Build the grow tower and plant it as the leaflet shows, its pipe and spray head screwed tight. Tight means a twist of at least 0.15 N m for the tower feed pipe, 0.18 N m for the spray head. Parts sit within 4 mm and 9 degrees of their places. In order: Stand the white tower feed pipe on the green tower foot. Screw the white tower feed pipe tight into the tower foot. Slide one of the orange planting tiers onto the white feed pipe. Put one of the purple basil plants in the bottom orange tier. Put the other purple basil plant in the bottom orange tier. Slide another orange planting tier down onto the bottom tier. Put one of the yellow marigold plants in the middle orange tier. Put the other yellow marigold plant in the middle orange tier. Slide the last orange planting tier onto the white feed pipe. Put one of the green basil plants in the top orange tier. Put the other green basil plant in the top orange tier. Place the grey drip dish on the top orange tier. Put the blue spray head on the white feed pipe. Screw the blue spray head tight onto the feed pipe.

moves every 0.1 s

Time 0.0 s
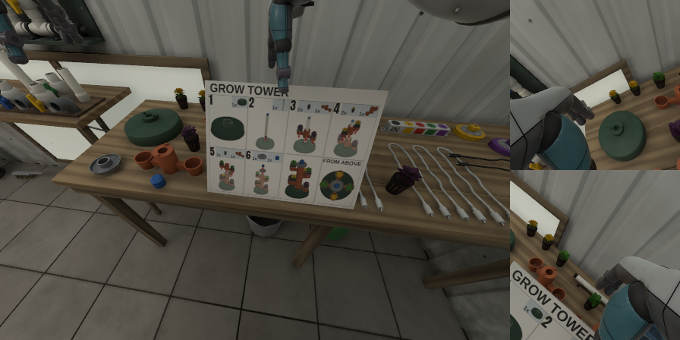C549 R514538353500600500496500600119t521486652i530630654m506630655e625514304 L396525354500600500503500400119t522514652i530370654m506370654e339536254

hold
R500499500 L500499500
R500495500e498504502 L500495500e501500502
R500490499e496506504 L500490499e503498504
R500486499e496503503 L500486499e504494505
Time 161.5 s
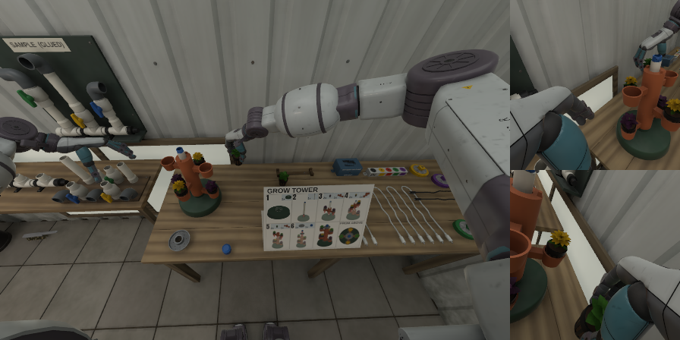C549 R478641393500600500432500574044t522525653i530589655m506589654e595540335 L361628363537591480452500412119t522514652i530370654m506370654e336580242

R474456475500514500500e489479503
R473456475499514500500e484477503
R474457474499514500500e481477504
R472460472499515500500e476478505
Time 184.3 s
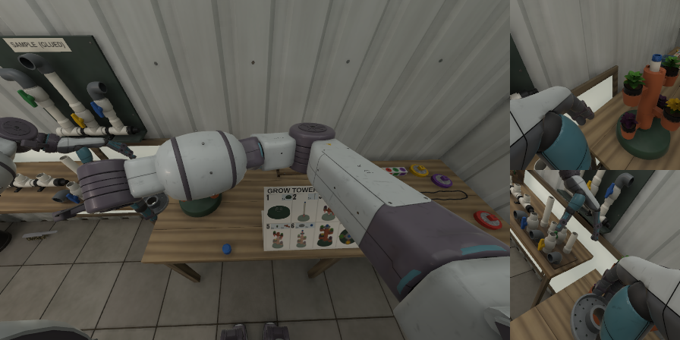C549 R419619320499600500459500591082t522506654i530607655m506609654e539578336 L361629363537591480452500412119t522514652i530370654m506370654e337580242

R509463545500504500500e515476508
R510464546500504500500e515477507
R509465546500504500500e514478507
R509467547500504500500e513479506
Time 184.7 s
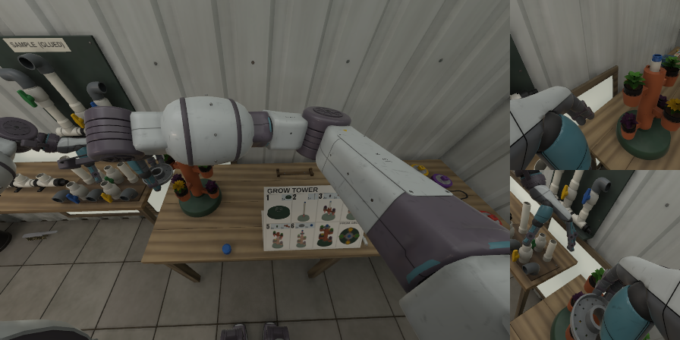C549 R423604338499600499465500593082t522506654i530607655m506609654e544568339 L361628363537591480452500412119t522514652i530370654m506370654e337580242

R510473549500504500500e513482504
R511480552501504500500e513486503
R511494552501503500500e513493502
R510507549501503500500e512500501
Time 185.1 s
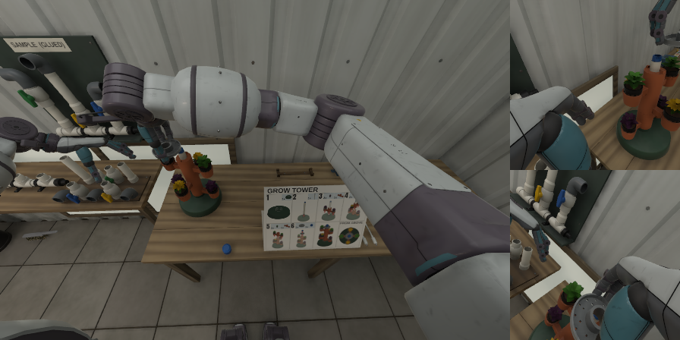C549 R427597358500600499469501595082t522506654i530607655m506609654e549563341 L361628363537591480452500412119t522514652i530370654m506370654e337580242

R508512537
R505510524
R502506510
Rt502518500i498489500
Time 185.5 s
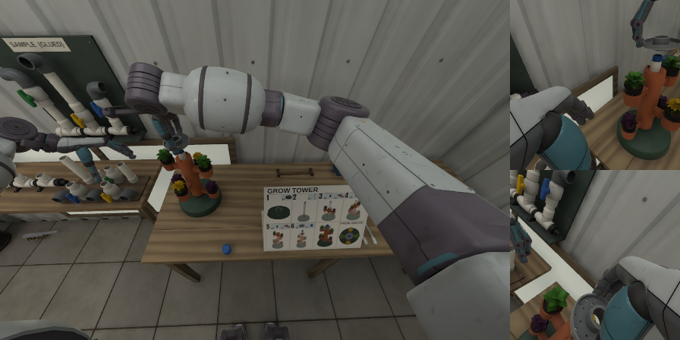C549 R429600369500600499471500596082t522506654i530607655m506609654e552564340 L361628363537591480452500412119t522514652i530370654m506370654e337580242

hold
hold
hold
R500502500
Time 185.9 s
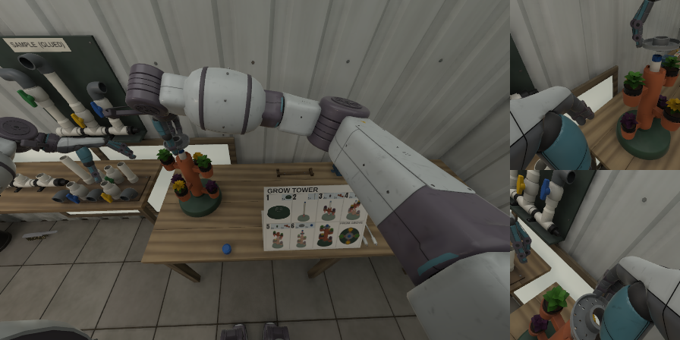C549 R429600369500600500471500596081t523506654i529607655m505608654e552564340 L361628363537591480452500412119t522514652i530370654m506370654e337580242

R499504499t500517500m501494500
R499508499
R498510499
R499512500
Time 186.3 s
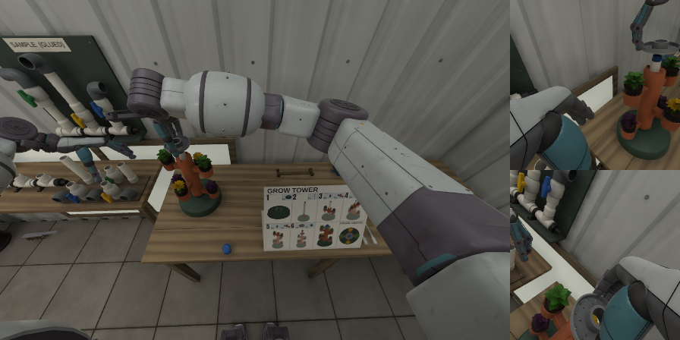C549 R429603369500600500471500596082t523506654i529607655m505609655e552566340 L361628363537591480452500412119t522514652i530370654m506370654e337580242

R500513500
R500513500t499517500m501494499
R500513500
R500514500e501504499
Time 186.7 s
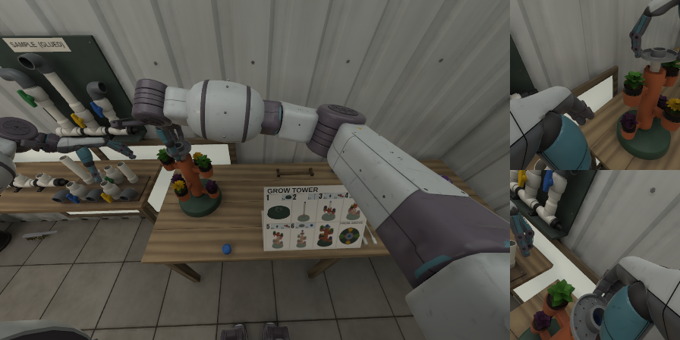C549 R428608369500600500471500596082t522506654i529607655m506609655e552569339 L361628363537591480452500412119t522514652i530370654m506370654e337580242

R500515500
R500515499
R500513499
R500510500
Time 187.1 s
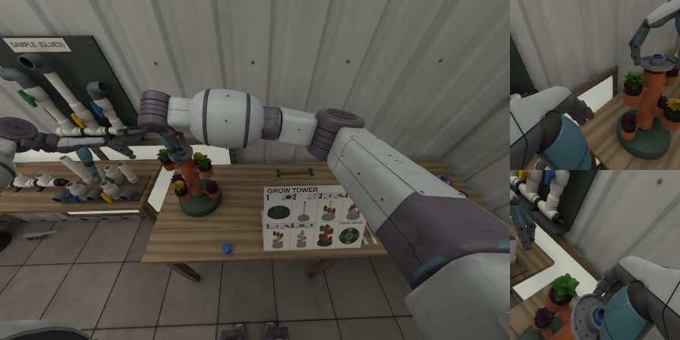C549 R428614369500600500471500596082t522506654i529607655m506609654e552571339 L361628363537591480452500412119t522514652i530370654m506370654e337580242

R500506500
hold
hold
hold
